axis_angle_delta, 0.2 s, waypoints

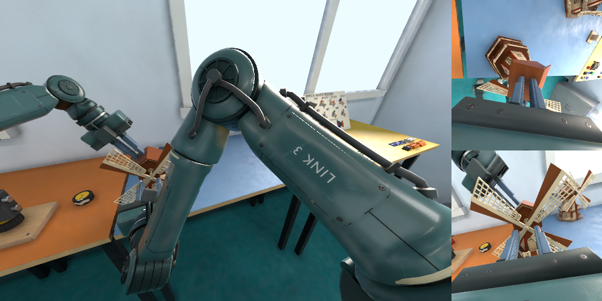R 480 37 161, 100 0 0, 0 -100 0, 31. L 588 66 211, -1 -50 -87, 0 -87 50, 12. Base. Camera 113 -35 450, 80 -33 -50, -38 -92 0

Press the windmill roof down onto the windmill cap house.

right position: -2.5 0.1 0.0; rotation: -0.02 0.98 0.20 0.1; gripper: 6.6
left position: -0.2 1.0 2.5; rotation: 0.69 -0.60 -0.41 0.4; gripper: 5.2
base: 0.0 0.0 0.0
